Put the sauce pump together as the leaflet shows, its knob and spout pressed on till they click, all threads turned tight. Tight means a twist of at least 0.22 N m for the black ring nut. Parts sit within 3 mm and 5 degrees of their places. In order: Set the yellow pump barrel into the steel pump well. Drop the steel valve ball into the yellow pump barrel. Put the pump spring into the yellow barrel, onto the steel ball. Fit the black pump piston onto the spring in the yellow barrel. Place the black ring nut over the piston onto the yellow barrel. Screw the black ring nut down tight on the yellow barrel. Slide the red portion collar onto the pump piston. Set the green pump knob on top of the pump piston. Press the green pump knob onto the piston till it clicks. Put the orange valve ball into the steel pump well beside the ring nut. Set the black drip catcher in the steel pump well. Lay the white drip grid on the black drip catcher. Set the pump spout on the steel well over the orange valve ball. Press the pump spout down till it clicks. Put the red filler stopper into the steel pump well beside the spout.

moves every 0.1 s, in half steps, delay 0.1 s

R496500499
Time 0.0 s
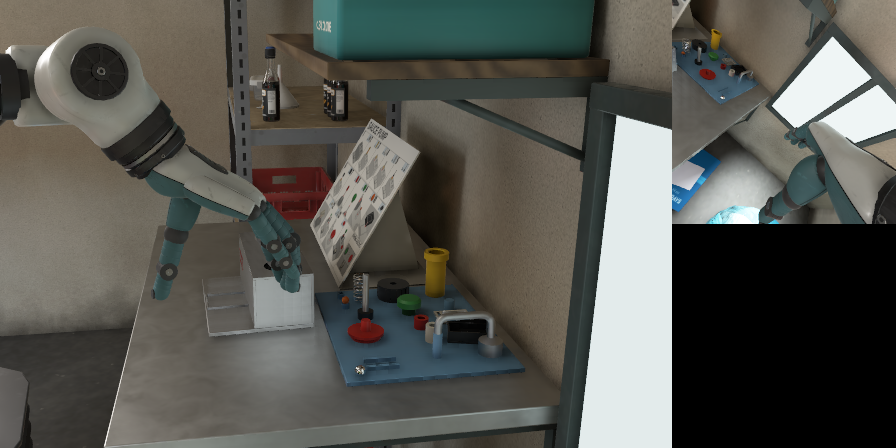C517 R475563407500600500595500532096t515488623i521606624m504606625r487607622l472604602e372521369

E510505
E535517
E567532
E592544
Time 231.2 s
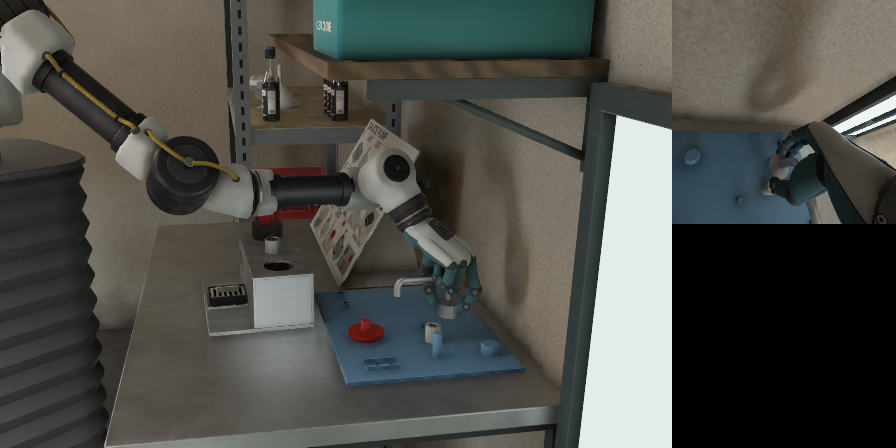C517 R546612510500600500588500453029t517524625i524569626m506567625r490543556l478542551e444557506

Re504478514
hold
hold
Rt501523493m499492497
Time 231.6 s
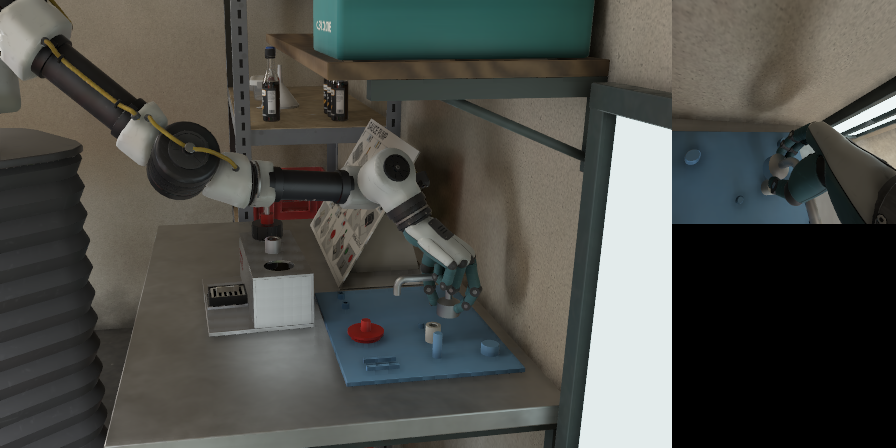C517 R546612510500600500588500453029t517524625i524569626m506567625r490543556l478542551e444555508

hold
hold
hold
R480484511
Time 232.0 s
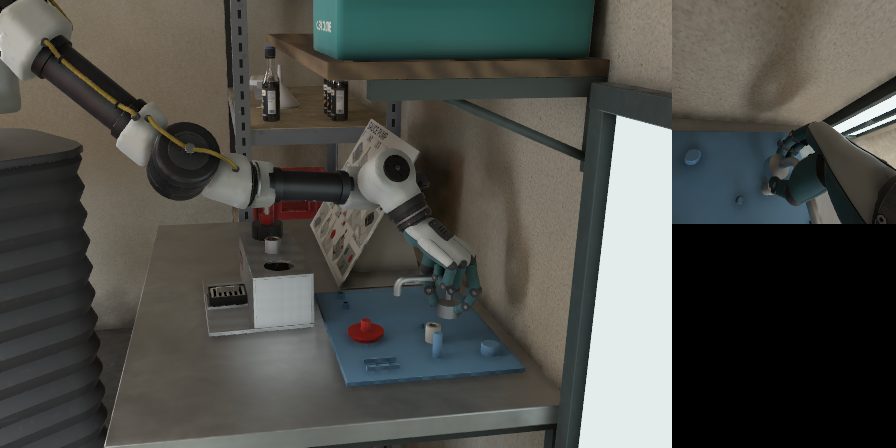C517 R546612510500600500588500453029t516524624i523570626m505567625r490543556l478542551e444555507

R460474527
R437470544
R422470556
R413472561t501522494i499486496
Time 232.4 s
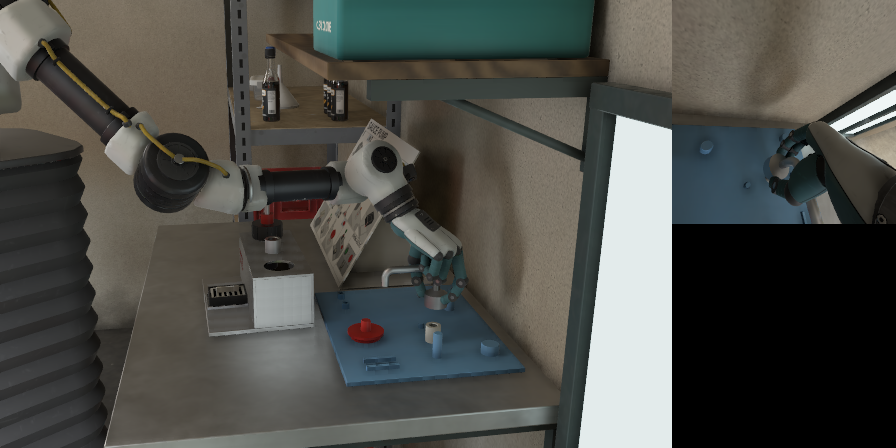C517 R537608516500600500588500453029t516524624i523570626m505567625r490543556l478542551e436561500

R410472559
R407472556
R406470550500498500500
R402464545500496500500
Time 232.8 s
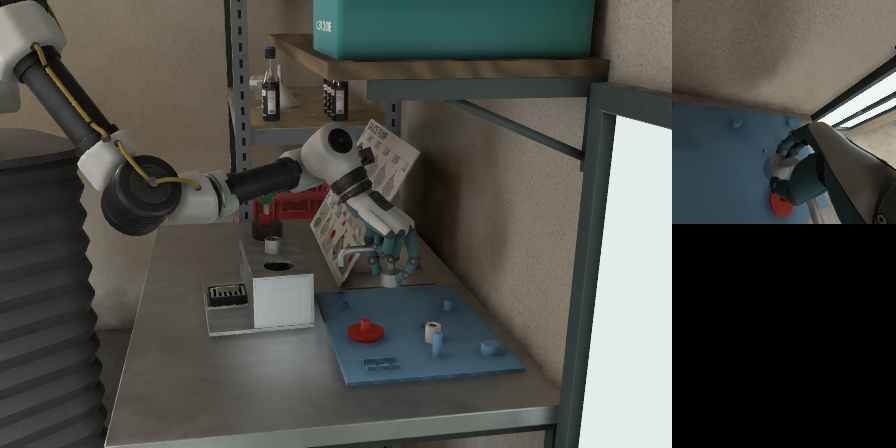C517 R519603527501600500588499453029t515524624i524569626m505567625r490543556l478542551e427568496

R403460538501496502500
R405460538501496502500
R404460542
R406462550
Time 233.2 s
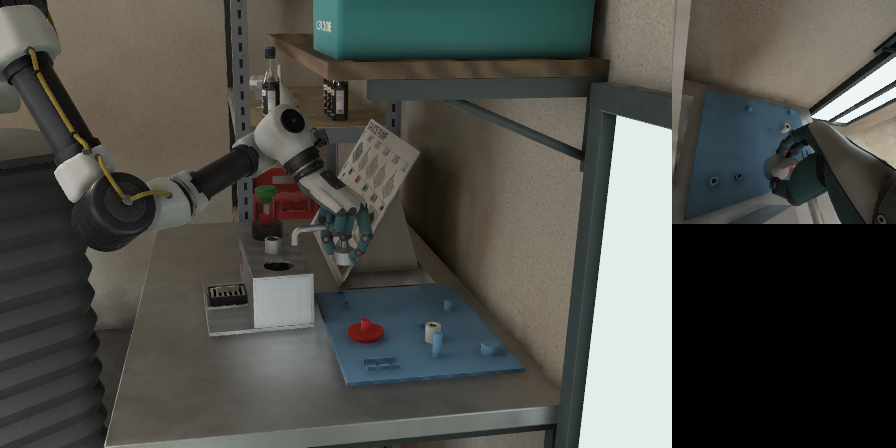C517 R500596534501600500590499456029t515524624i524569626m505567625r490543556l478542551e417573496

R409466553
R412468559501502502500
R416472558
R432482549501504502500
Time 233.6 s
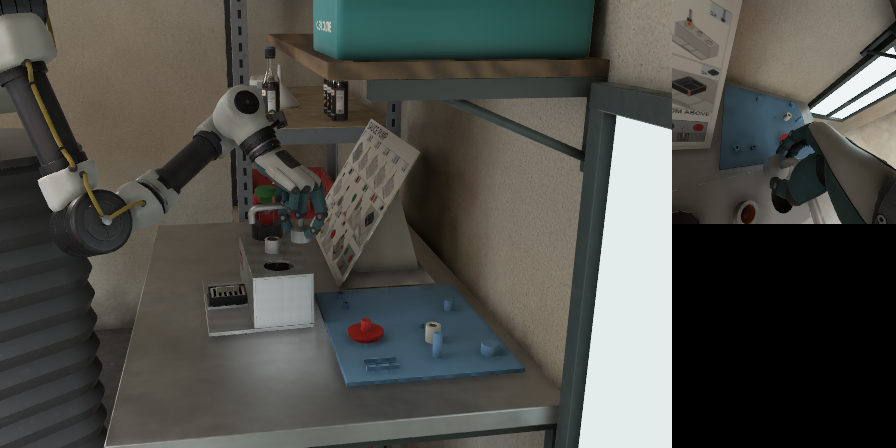C517 R480589546501600500589499455029t515524624i524569626m505567625r490543556l478542551e403581513

R452494536
R474504519
R489510507
R498510501
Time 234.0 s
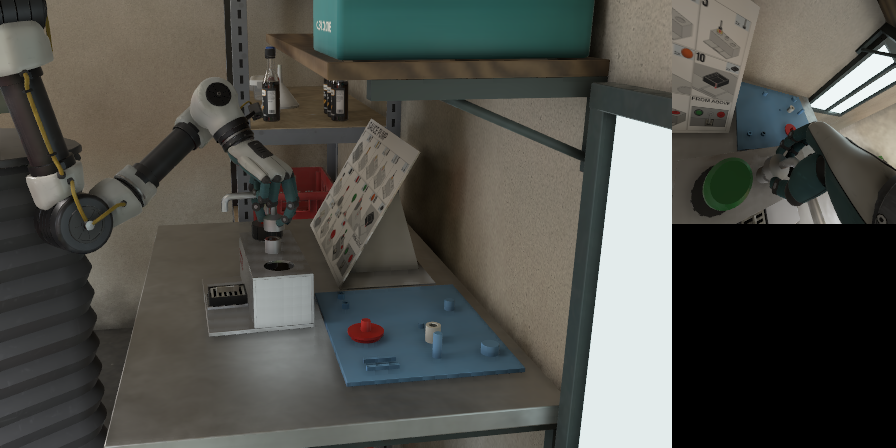C517 R473590550500600500589500454029t515524624i524569626m505567625r490543556l478542551e395582521

R498506501
hold
R499498502
R499498502
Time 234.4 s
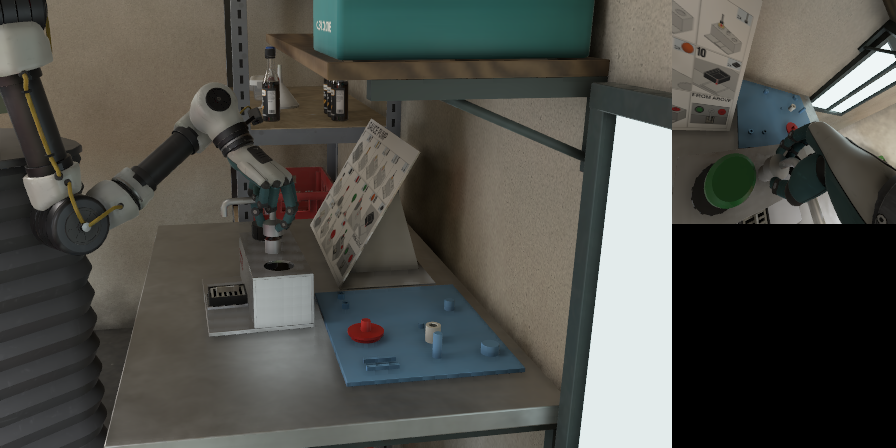C517 R473591550500600500589500454029t515524624i524569626m505567625r490543556l478542551e395582520

hold
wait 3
R501496502
hold
hold
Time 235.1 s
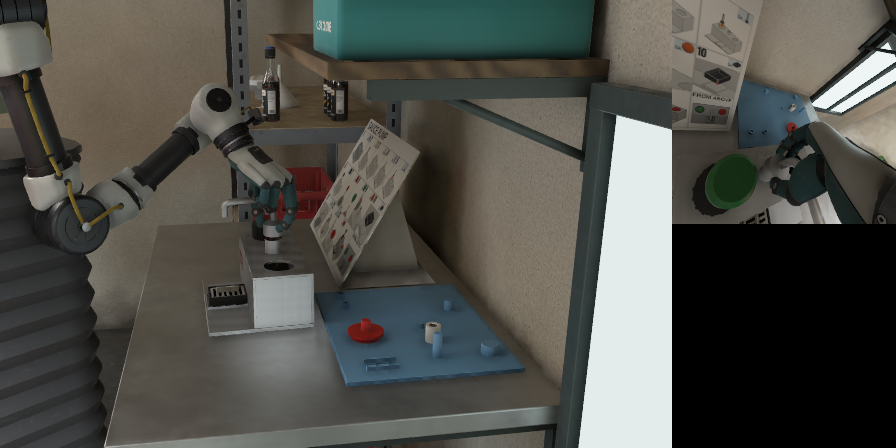C517 R473591550500600500589500454029t515524624i524569626m505567625r490543556l478542551e395582520

hold
R498502499498504501500t503521494i497487496m501493497
R495506497498506501500t503518495i497489497m501494498
R496510499t503517496m501495498
R496514501500502500500t502515496i499490497
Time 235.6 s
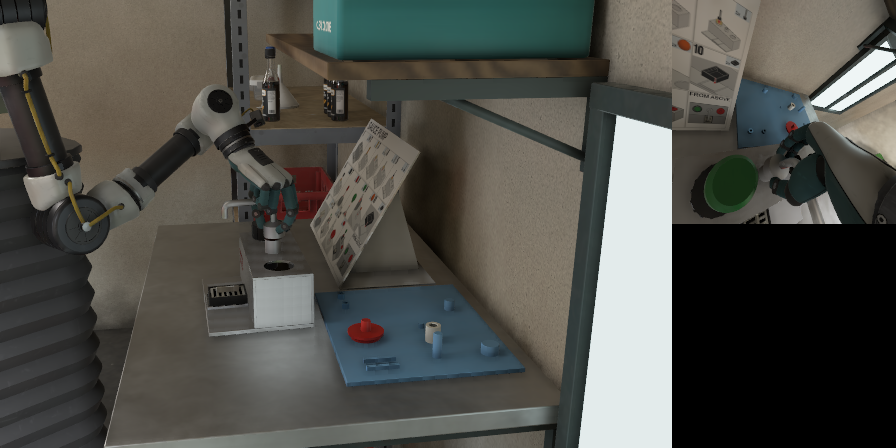C517 R473593550500600500587500452029t516524624i523569626m506567625r490543556l478542551e395582520

R498516501t501515497i499490498m500496499
R498518501t501511498i499493499m500497499
Rt501504500i499498500m500499500
R499504502t501499500i499501500m500501500
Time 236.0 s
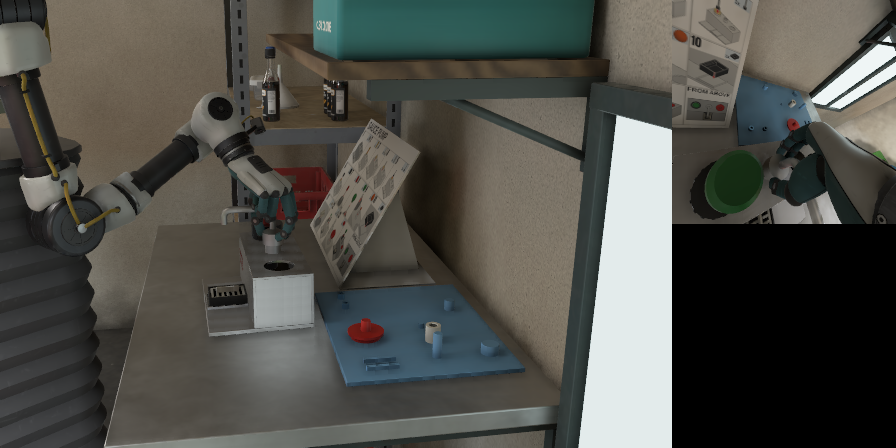C517 R473596550500600500587500451030t516523625i523569626m506567625r490543556l478542551e393583519

Rt500498500i500503500m500503500
Rt500496500i500505500m500506500
Rt500495500i500507500m500509500r500500503l500499504
Rt500496499i500504499m500506500r500499504l500499503
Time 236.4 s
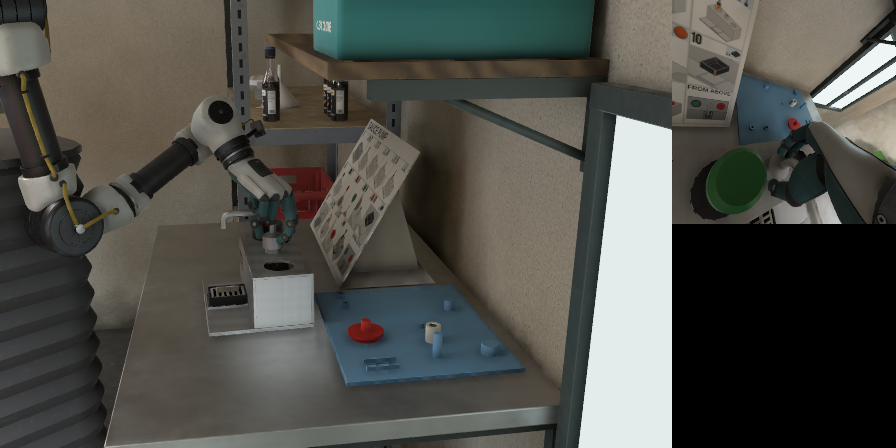C517 R473597550500600500587500451037t516520625i523573626m506571625r490543556l478542551e393583519

Rt499499499r500498507l501498506
Rr500499504l500499502
Ri501500500r500501504l500500502
R498496501r500500502l500500502
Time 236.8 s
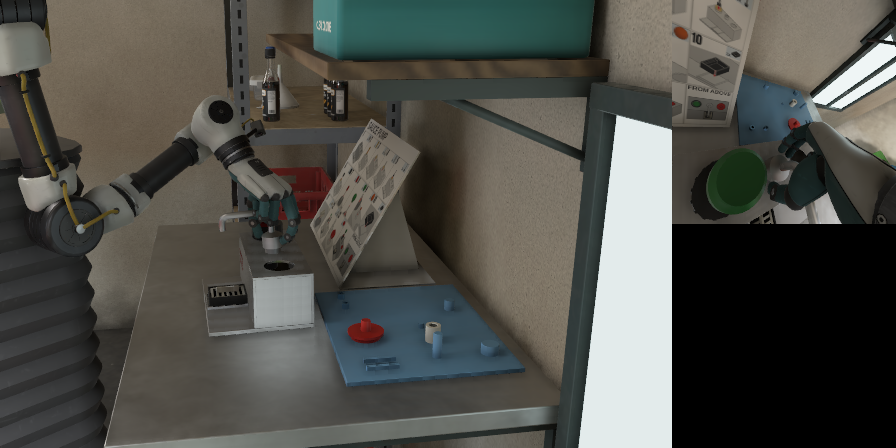C517 R473597550500600500587500451043t515518624i524576625m506576625r490542563l478540556e393583519

R498494501r500500502
R498490501
R499482504r500499501l500500502
R500474506t500505500i500495500m500495500r500499502l501499502
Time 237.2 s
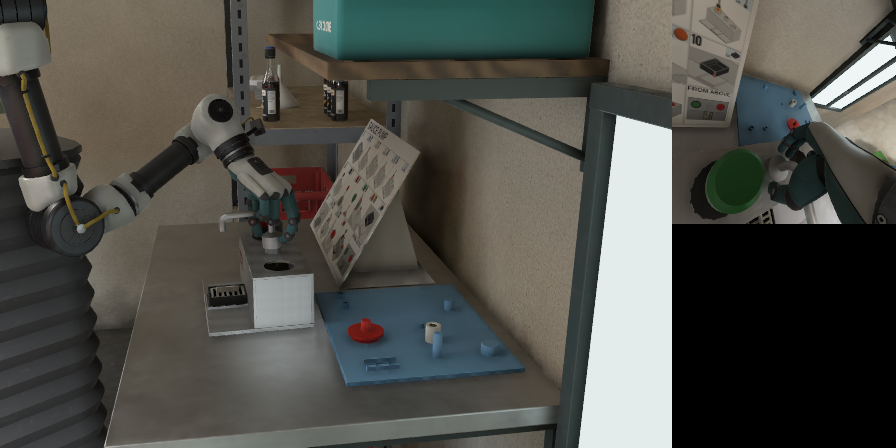C517 R473595550500600500587500451043t515518624i524576625m506576625r490541565l478540559e394582520

R500472506
R499476504m500495500
Rt500503500i500496500m500495500
Rt500503500i500496500m500495500
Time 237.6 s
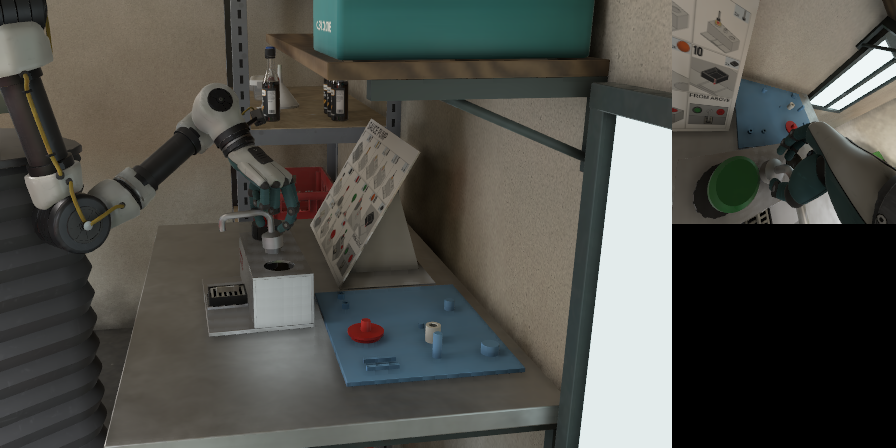C517 R473591551500600500587500451033t515522624i524571625m506570625r490540566l479539560e395582522

Ri500496500m500495500
Rt500503500i500496500m500495500
Rt500503500i500496500m500495500
Rt500503500i500496500m500495500
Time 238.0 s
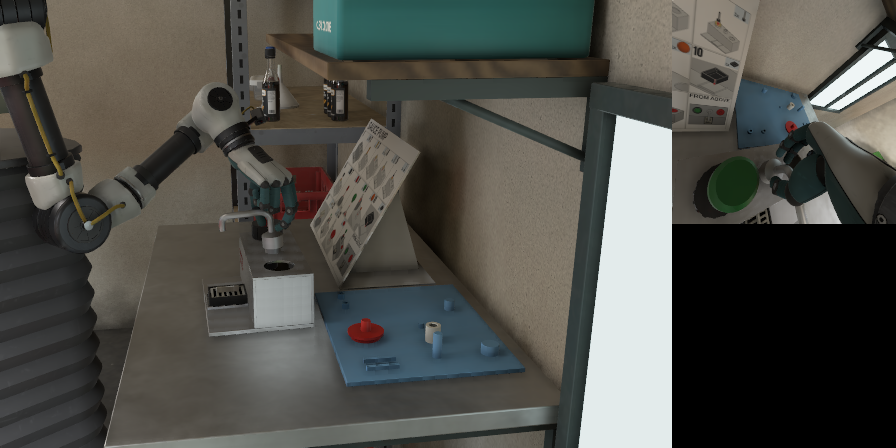C517 R473591551500600500587500451024t515526624i524566625m506564625r490540566l479539560e395582522

Rt500503500i500496500m500495500
Rt500504500i500496500m500495500
Ri500496500m500495500
Rt500504500i500495500m500495500
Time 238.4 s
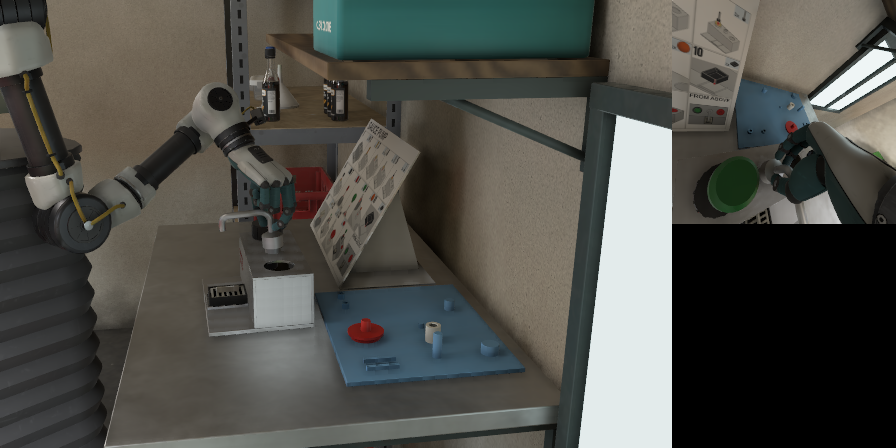C517 R473591551500600500587500451015t515530624i524561625m506558625r490540566l479539560e395582522

Rt500504500i500495500m500495500
Rt500504500i500495500m500495500
Rt500504500i500495500m500499500
Rt500499500i500495500
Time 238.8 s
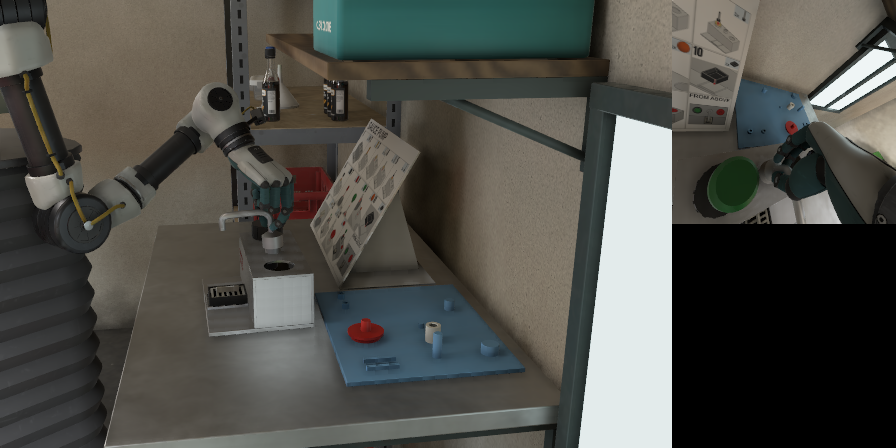C517 R473591551500600500587500451007t516532624i524555625m506554626r490540566l479539560e395582522

Rt500501500i500498500m500498499
Rt500505499i499499499m500495498r500500499l500500499
Rt500511497i499498498m499493497r500500497l500500498
Rt500513496i499497498m499493497l501500497
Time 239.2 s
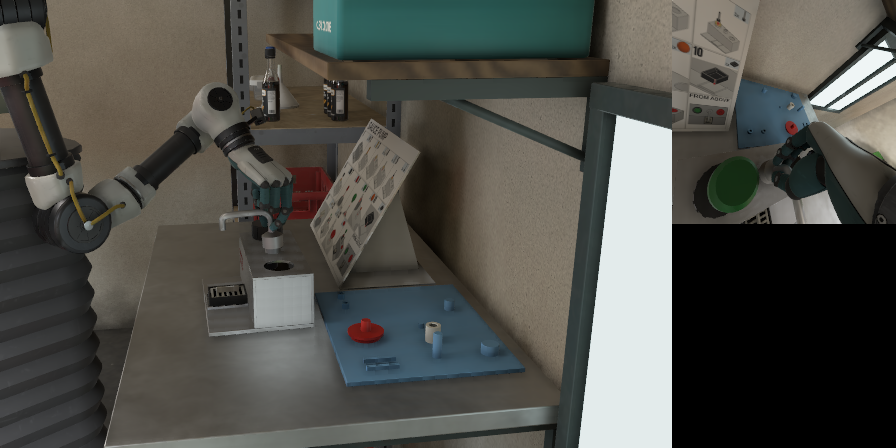C517 R473591551500600500587500451005t516533624i524552625m507554626r490540565l479539559e395582522

Rm499493497r500500497
Rt500509498r500500497l501501497
Rt500506498i499499500r500500497
Rr500500497l500500498
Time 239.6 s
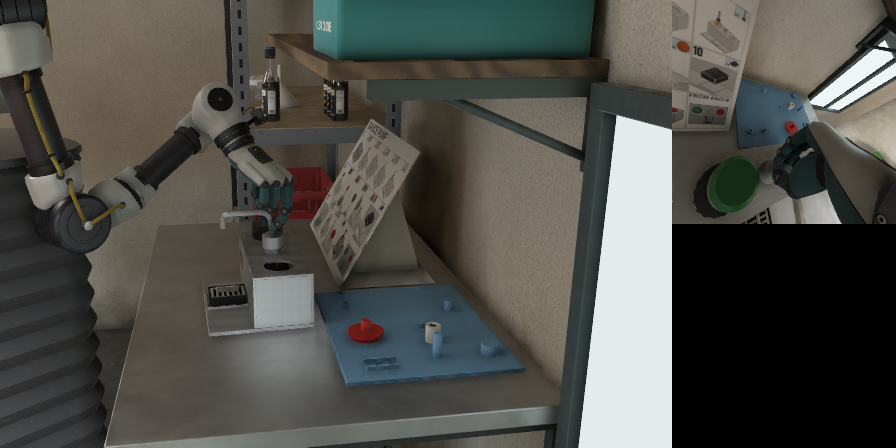C517 R473591551500600500587500451003t516534624i523552624m506554626r490540562l479539555e395582522

Rr500500497l500500498
Rt499507498l500500498
hold
R499496502499492498500r500501498l500501498
R497496503499484498500
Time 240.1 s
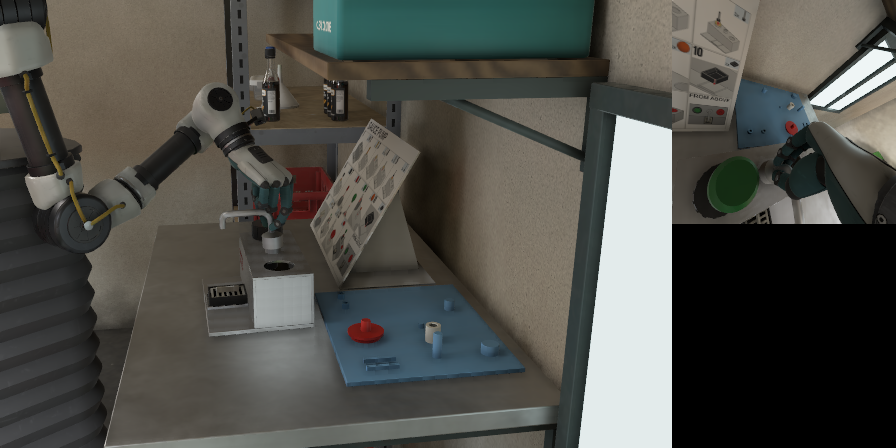C517 R473591551500600500588500453004t516534624i523552624m506554626r490540558l479540553e395582521

R496496501500480500500
R498496501500482500500r499501499l500501499
R499496502500488500500
hold
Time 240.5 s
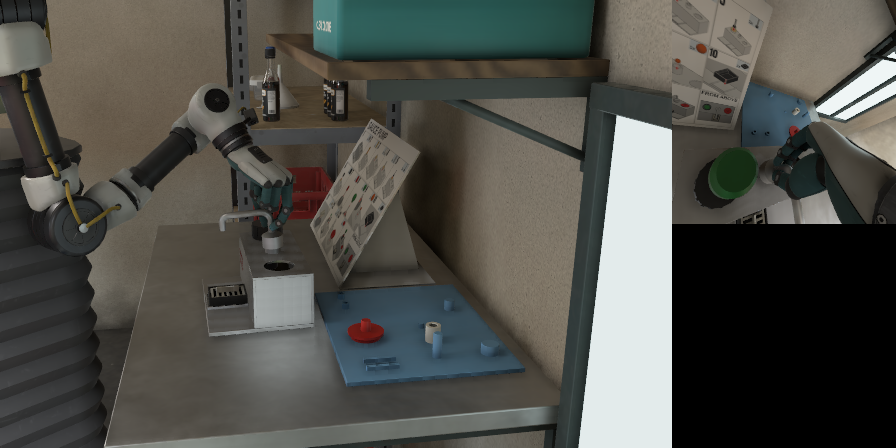C517 R473591551500600499593499463004t516534624i523552625m506554626r490541557l478541551e394582518

hold
hold
R498500501
R498502501
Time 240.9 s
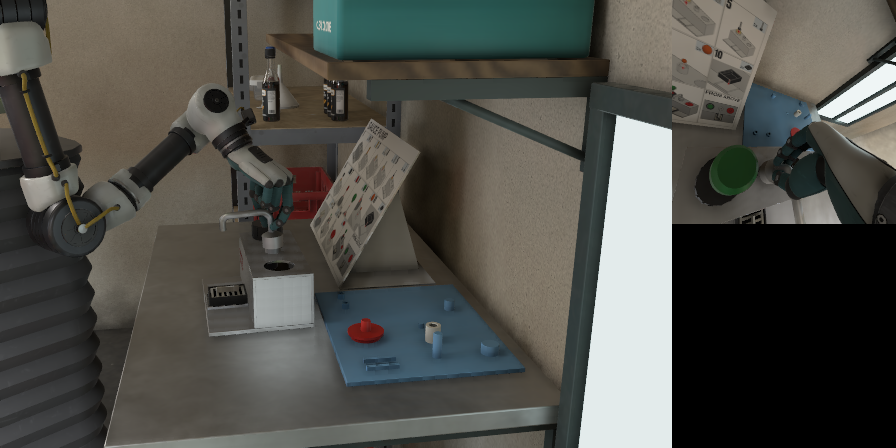C517 R473591551500600499593499464004t516534624i523552625m506554626r490542557l478541551e394582518

R498508501
R498516501t499508498r500501499
R498520501t499509498m500493497
R496524501t499510497i500497499
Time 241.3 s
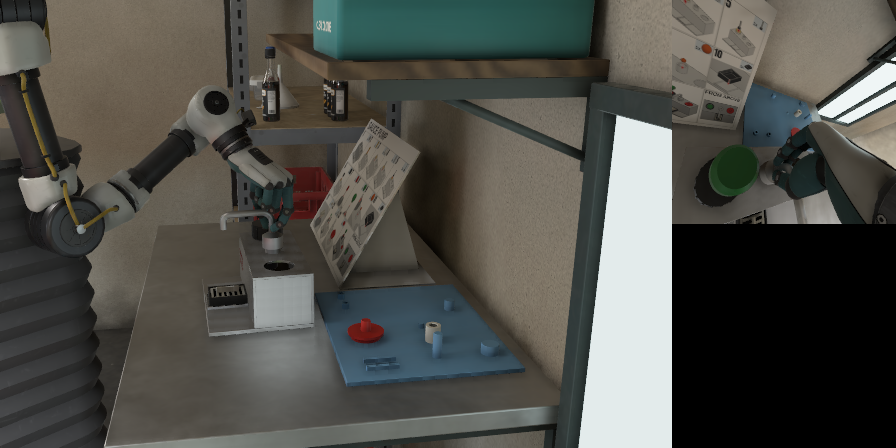C517 R473593551501600500593499464003t515534624i523553625m506553625r490542556l478541551e394583517

R496526501501500502500t499511497
R497532503t501512496r500501500
R495532503l500501500
hold
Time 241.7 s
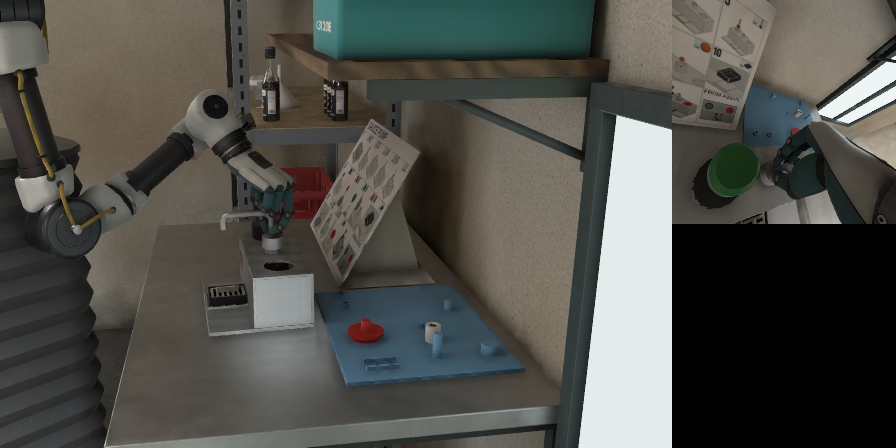C517 R474594550503600500593498464003t516533624i523551624m506551623r490543556l478541551e393583516

hold
R495516503
R493504504
R495496503
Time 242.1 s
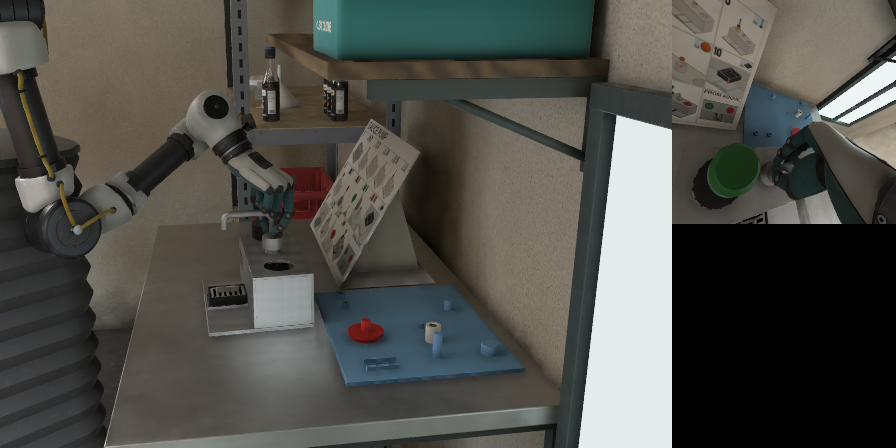C517 R474593550501600500593499464003t516533624i524552625m506552624r490543556l478542551e394583517

R495492503
hold
hold
R497494503t500510497i498496498m499493497
